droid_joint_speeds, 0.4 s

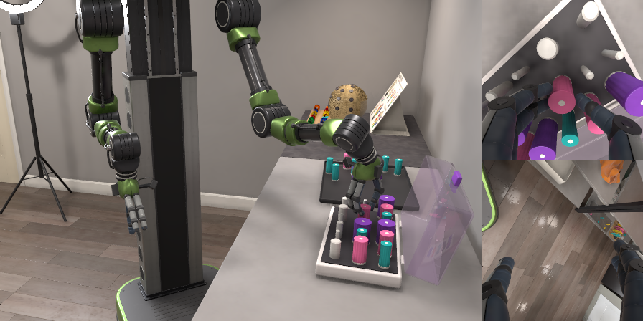R joints 0 -28 125 0 -108 0, 335 -219 32, 49 0 -87, 87 0 49, 126, tips 0 -75 146, 12 74 147, -12 74 147. L joints 8 26 77 -40 -97 -100, 616 363 99, 2 -1 -100, -8 100 -1, 28, tips 0 24 145, 12 -21 147, -12 -22 147. Torso joints 622. Base. Camera 1506 -439 636, -85 40 -33, 43 90 0

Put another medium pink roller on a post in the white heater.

[0.00, 0.00, 0.00, 0.00, 0.00, 0.00, 0.00, 0.000, 0.000, 0.000, 0.000, 0.000, 0.000, 0.000, 0.000, 0.000, 0.04, -0.02, 0.22, -0.01, -0.13, -0.16, 0.72, 0.000, 0.007, 0.000, 0.000, -0.008, 0.002, 0.000, -0.010, 0.001, 0.000, 0.000, 0.000, 0.000]
